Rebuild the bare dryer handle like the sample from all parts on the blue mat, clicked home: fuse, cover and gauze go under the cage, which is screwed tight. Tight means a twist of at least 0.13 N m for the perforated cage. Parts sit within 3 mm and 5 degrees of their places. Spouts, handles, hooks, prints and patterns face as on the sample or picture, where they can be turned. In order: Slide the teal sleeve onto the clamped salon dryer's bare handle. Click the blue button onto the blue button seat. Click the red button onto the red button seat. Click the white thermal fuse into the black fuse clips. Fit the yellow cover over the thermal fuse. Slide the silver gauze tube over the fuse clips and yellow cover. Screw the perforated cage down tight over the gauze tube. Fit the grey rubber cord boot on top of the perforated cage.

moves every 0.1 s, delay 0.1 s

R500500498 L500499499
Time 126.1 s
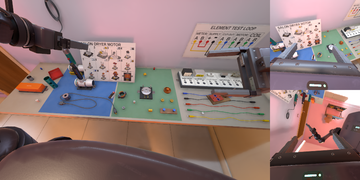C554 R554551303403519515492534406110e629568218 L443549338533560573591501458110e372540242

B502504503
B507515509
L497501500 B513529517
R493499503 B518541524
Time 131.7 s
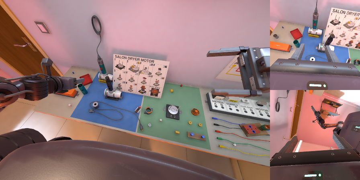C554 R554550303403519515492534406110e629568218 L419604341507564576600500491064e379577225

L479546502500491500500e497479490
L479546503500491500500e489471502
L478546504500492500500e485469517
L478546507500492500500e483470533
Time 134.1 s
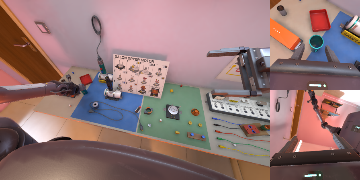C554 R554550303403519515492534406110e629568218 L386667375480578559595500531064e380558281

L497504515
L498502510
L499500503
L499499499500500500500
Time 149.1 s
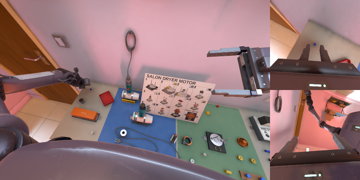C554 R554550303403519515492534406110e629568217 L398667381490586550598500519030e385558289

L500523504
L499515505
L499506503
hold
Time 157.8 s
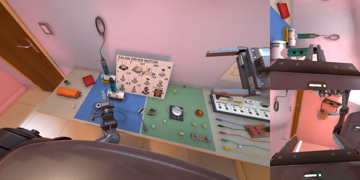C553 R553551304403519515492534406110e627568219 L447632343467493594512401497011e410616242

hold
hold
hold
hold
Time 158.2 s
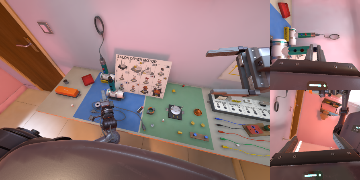C554 R553551303403519515492534406110e629568218 L447633343467494594512401498011e411616240

hold
hold
hold
hold
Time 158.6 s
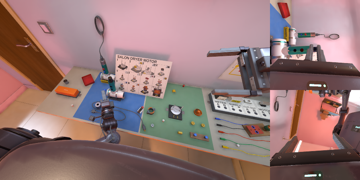C554 R554550303403519515492534406110e628568218 L448632342467493594512401497011e411616241

hold
L500509503e508504496
L501520506e517507491
L502533508e527510488
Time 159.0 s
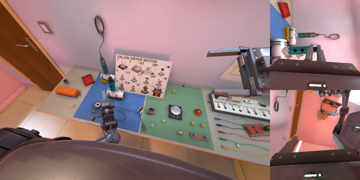C554 R554550303403519515492534406110e629568218 L448634343467493594512401497011e413617240

L503542511e535512488
L504541518e539512495
L505532523e533510507
L504518523e521506515
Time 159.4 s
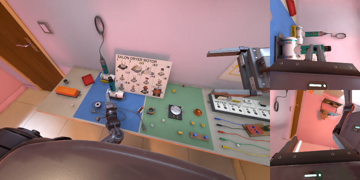C554 R554550303403519515492534406110e628568218 L449650349467493594512401497011e427622236

L503506519
L501500511
hold
hold
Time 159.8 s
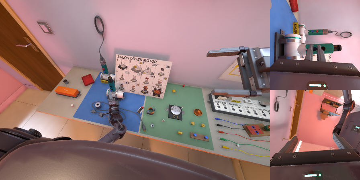C554 R554551303403519515492534406110e628568218 L451655357467493594512401497011e433624241

hold
L500499503
L501500507500501499500
L501500508
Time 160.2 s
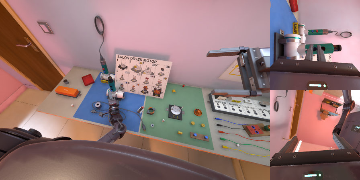C554 R554551303403519515492534406110e628568218 L451655358467493594512401497011e433624242

L501500507
L501499507
L501499507
L500499505500500500500
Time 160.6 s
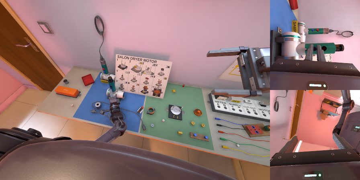C554 R554550303403519515492534406110e628568218 L452655361468494595511401497011e434624244

hold
hold
hold
L502499510
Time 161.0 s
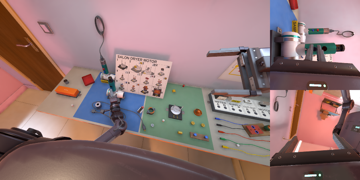C554 R554550303403519515492534406110e628568218 L452655362468494594512401498011e435624245

L503499516
L503498518
L503498519
hold
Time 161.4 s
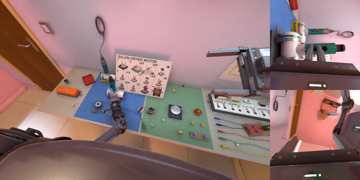C553 R554550304403519515492534406110e629568220 L453656365466494594512401498011e437624249

hold
L503498516
hold
L503498515
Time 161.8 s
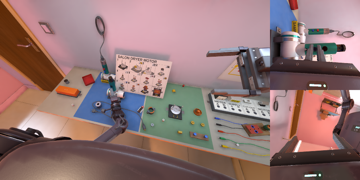C553 R554550304403519515492534406110e629568220 L453656365466494594512401498011e437624249

L501498507
L500498500
L499498498
L500498497
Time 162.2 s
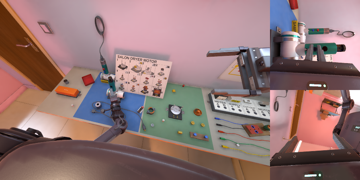C554 R554551303403519515492534406110e629568218 L452655363467494594512401498011e436624246

hold
hold
hold
hold
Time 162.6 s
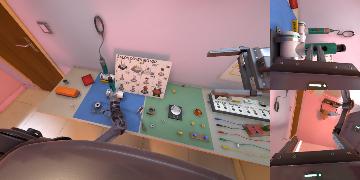C554 R554550303403519515492534406110e628568218 L452655362468494594512401498011e435624244

L500498497501500500512
hold
hold
hold
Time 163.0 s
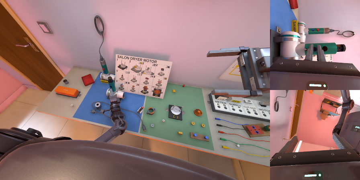C554 R554550303403519515492534406110e628568217 L452655362468494594512401498011e435624244

L499500497
hold
L498501499
L497500491499502499500
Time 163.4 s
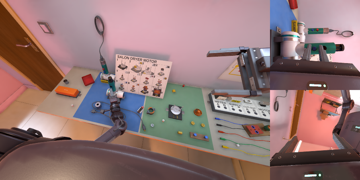C554 R554550303403519515492534406110e628568218 L452655362468494594512401497023e435624245

L496500481498504497500
L497500476497508494500
L501500476496512491500
L509500478494514490500
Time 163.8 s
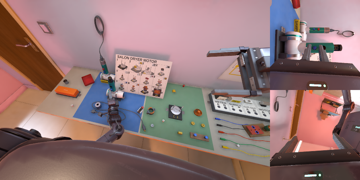C554 R554550303403519515492534406110e628568218 L451655355474498597507400500023e427622238

L516500482494515490509
L521500487493514490500
L525500491492513490500
L526499493491513490500
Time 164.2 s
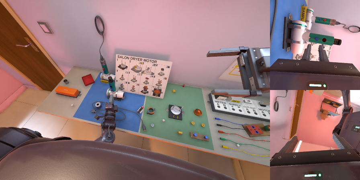C554 R554551303403519515492534406110e629568218 L458656348496510599492401510024e414616232

L526499495490513491500
L526499497490512491500
L526499497489511490500
L526499498487510490500
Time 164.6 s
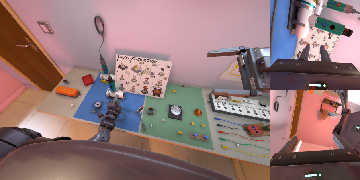C554 R554550303403519515492534406110e628568218 L471655346517523596481405526032e406612233

L525500499486508491500
L525500499485506491500
L525499499484505491500
L524499500484502492500
